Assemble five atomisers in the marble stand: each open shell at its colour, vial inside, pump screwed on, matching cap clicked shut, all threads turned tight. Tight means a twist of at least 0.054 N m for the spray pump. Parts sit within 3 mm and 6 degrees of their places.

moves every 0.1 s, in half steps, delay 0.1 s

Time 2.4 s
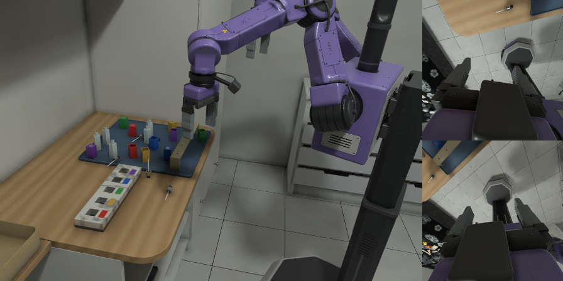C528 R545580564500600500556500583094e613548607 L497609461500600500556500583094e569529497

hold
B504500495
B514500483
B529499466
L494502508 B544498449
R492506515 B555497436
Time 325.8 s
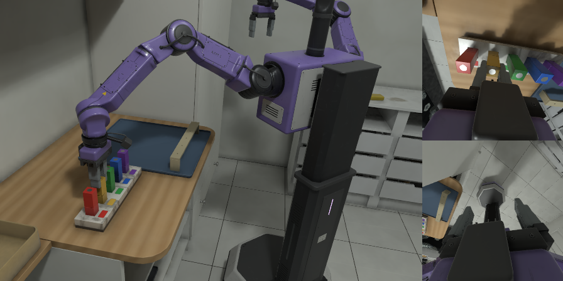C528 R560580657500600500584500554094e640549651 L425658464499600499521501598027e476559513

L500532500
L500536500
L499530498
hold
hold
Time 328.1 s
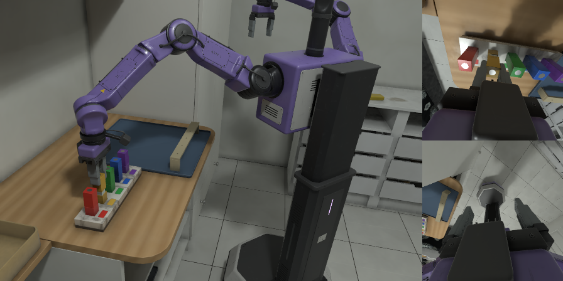C528 R560580657500600500584500554094e640549651 L425656464501600501521499598027e477558513

L502512499499500502500
L502514499
L502516499
L500516500
L501516502
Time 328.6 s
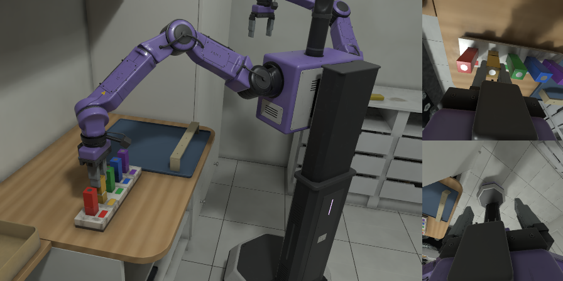C528 R560580657500600500584500554094e640549651 L425658464500600500521500598027e477559512

hold
hold
L500508500
hold
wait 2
L500510500
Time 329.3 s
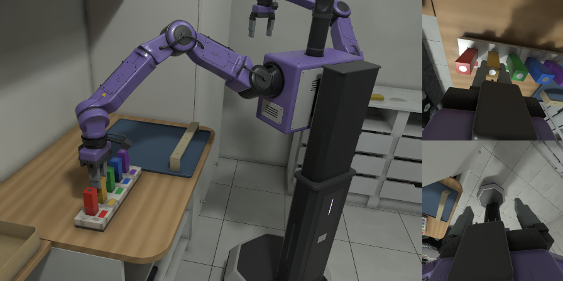C528 R560580657500600500584500554094e640550651 L425659464500600500521500598027e477559512

L500514500
L500520500
L500524500
L500530500
L500534500
L500538500
L499538498
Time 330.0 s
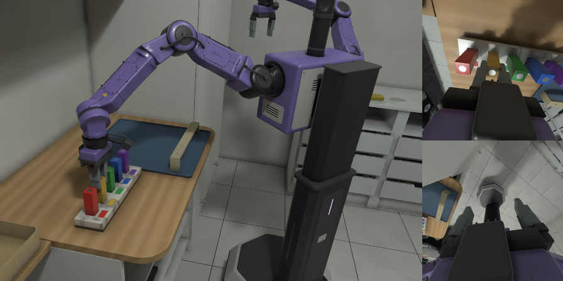C528 R561580657500600500584501554094e640549651 L425659464499600499521501598028e476560512

L496504499500500500500
L498504499
hold
hold
hold
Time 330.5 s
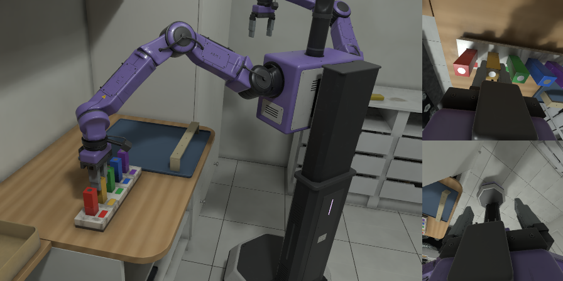C528 R560580657500600500584500554094e640550651 L425660464500600500521500598027e476560512

R500500500
L500500500500500500500
hold
hold
hold
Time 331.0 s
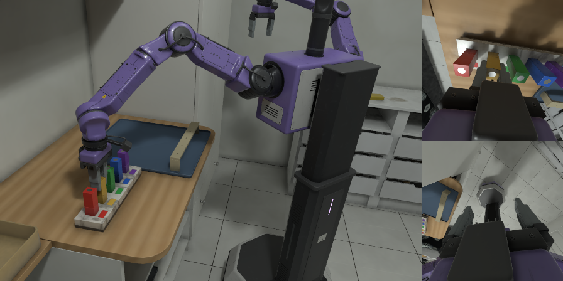C528 R560580657500600500584500554094e640550651 L425660464500600500521500598027e476559512

L500500500500500500511
hold
hold
hold
hold
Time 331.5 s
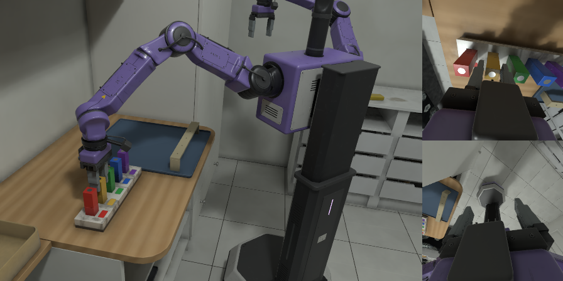C528 R560580657500600500584500554094e640549651 L425660464500600500521500598038e476559512

L500486500
L500466500500498500511
L500438500
L502416501
L502400501
L502394501
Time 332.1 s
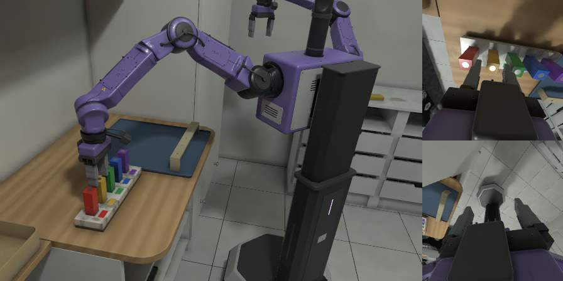C528 R560580657500600500584500554094e640549651 L425651464500600500521500598049e479554514

L500402500
L500418500e517474518
L500444500e509486516
Le502496514
hold
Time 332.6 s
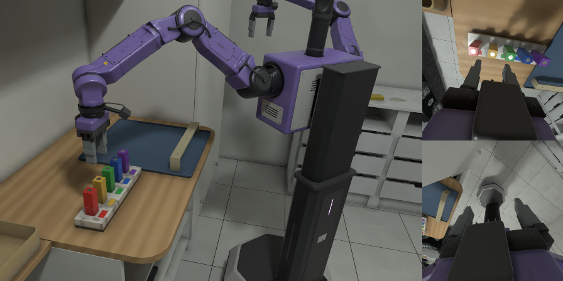C528 R560580657500600500584500554094e640550651 L425634464500600500521500598049e483548517

hold
hold
hold
hold
hold
